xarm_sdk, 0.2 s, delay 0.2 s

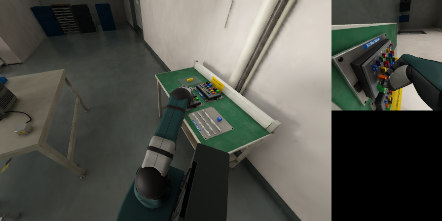R 63 -785 880, -50 -50 -71, 70 -71 1, 0, tips 16 37 124, 16 56 125, 6 45 62. Base. Head -68 46. Camera -30 98 1618, 26 -64 -72, -93 -38 0
arm.set_servo_cartesian([62.9, -785.4, 880.0, 179.3, 44.8, 44.1])
arm.set_gripper_position(0)
arm.move_thumb(15.7, 36.7, 124.4)
arm.move_index(16.1, 55.7, 125.4)
arm.move_middle(6.3, 45.0, 62.5)
base.move(0.0, 0.0, 0.0)
head.move(-67.9, 46.1)

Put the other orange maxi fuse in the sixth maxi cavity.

arm.set_servo_cartesian([63.1, -784.9, 875.9, 179.4, 44.8, 44.2])
arm.set_gripper_position(2)
arm.move_thumb(16.4, 46.6, 121.1)
arm.move_index(17.9, 46.1, 122.7)
arm.move_middle(6.3, 45.0, 62.3)
base.move(0.1, 0.0, 0.0)
head.move(-67.7, 46.0)
